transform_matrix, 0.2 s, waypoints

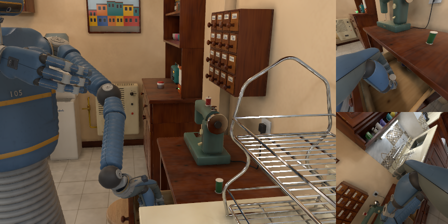R 564 2 1285, 24 93 -27, 95 -28 -11, 154, tips 26 -17 196, 37 167 199, 7 168 200, -22 168 194. L 777 215 677, 43 20 -88, 43 -90 0, 9, tips 27 -50 198, 29 -98 200, 11 -72 102, -18 -69 90. Camera 1450 -635 1431, -58 77 -27, 80 60 1
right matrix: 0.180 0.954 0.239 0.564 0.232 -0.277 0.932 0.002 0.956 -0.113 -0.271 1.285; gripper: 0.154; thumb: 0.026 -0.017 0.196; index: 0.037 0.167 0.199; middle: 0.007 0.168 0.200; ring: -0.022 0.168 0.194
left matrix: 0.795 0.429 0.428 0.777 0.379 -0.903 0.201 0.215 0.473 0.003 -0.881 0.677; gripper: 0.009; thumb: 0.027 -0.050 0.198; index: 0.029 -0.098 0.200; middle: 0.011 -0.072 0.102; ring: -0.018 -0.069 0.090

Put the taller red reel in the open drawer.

right matrix: 0.179 0.954 0.239 0.564 0.233 -0.277 0.932 0.002 0.956 -0.111 -0.272 1.285
left matrix: 0.795 0.429 0.428 0.777 0.379 -0.903 0.201 0.215 0.473 0.002 -0.881 0.676; gripper: 0.012; thumb: 0.027 -0.047 0.198; index: 0.029 -0.100 0.200; middle: 0.011 -0.071 0.102; ring: -0.018 -0.068 0.090
